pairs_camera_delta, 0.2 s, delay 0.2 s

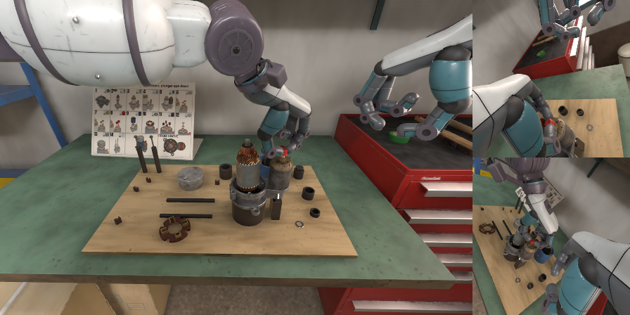R 248 -40 336, 0 85 52, -52 -44 73, 7, tips 24 39 134, 26 78 136, 9 54 93. L 101 -8 456, 0 85 52, -83 29 -48, 3, tips 25 -41 132, 27 -72 135, 9 -56 79. Base. Camera 436, 0 -86 -52

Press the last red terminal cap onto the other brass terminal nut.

R: position x=+0 y=+0 z=+0 thumb thumb_x=+0 thumb_y=+0 thumb_z=+0 index index_x=+0 index_y=+0 index_z=+0 middle middle_x=+0 middle_y=+0 middle_z=+0 | L: position x=+0 y=+2 z=+1 grip=-3 thumb thumb_x=+1 thumb_y=-5 thumb_z=-2 index index_x=+1 index_y=+5 index_z=-2 middle middle_x=+0 middle_y=+0 middle_z=+0 | base forward=+0 left=+0 turn_left=+0.0
